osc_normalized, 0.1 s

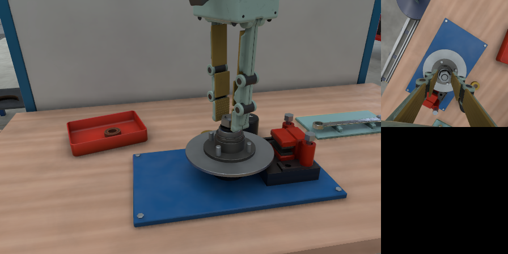R 651 -456 142, 0 0 -100, 92 39 0, 42. Camera 144 -305 372, 89 -14 -44, -16 -99 -3

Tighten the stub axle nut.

[0.000, 0.000, 0.000, 0.000, 0.000, 0.248, 0.52]
